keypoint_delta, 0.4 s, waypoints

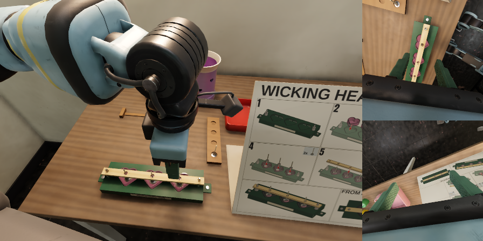R 437 143 -30, 0 100 0, -96 0 27, 110. L -11 307 177, 1 100 1, -10 1 -99, 55. Base. Head 16 48. Camera 452, 0 74 67, 100 0 0

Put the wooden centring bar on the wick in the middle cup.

R500501500500499499500499499 L498462477497500474502499527 B501500500
